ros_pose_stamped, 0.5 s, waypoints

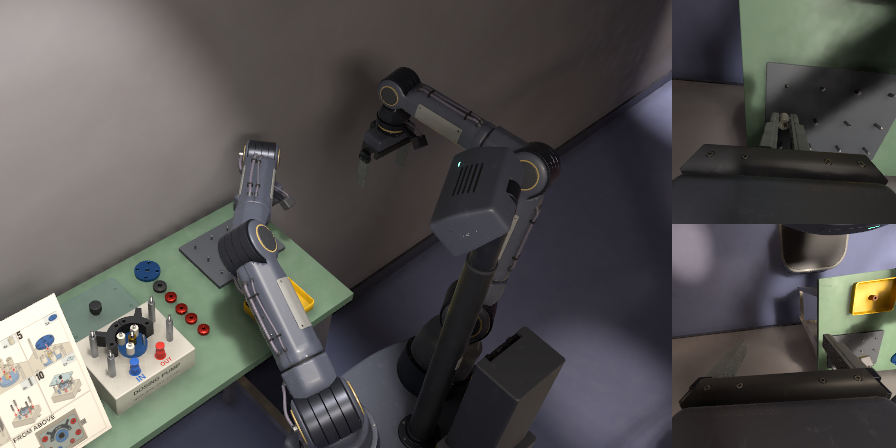R 396 -244 256, 0 0 -100, 0 100 0, 110. L 581 -56 32, 0 0 -100, -4 100 0, 14. Base. Camera -464 889 1479, 46 -54 -71, -67 -73 12
right_pose: {position: {x: 0.3962, y: -0.2439, z: 0.2561}, orientation: {x: -0.001, y: -1.000, z: 0.000, w: 0.001}}
right_gripper: {position: 0.1100}
left_pose: {position: {x: 0.5810, y: -0.0555, z: 0.0319}, orientation: {x: 0.018, y: -1.000, z: 0.002, w: 0.002}}
left_gripper: {position: 0.0145}
base: {forward: 0.0000, left: 0.0000, turn_left: 0.000}

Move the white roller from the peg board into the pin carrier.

right_pose: {position: {x: 0.3963, y: -0.2438, z: 0.2561}, orientation: {x: -0.001, y: -1.000, z: 0.001, w: 0.001}}
left_pose: {position: {x: 0.5791, y: -0.0502, z: 0.1257}, orientation: {x: 0.071, y: -0.997, z: 0.002, w: 0.002}}
left_gripper: {position: 0.0004}
base: {forward: 0.0000, left: -0.0001, turn_left: 0.000}
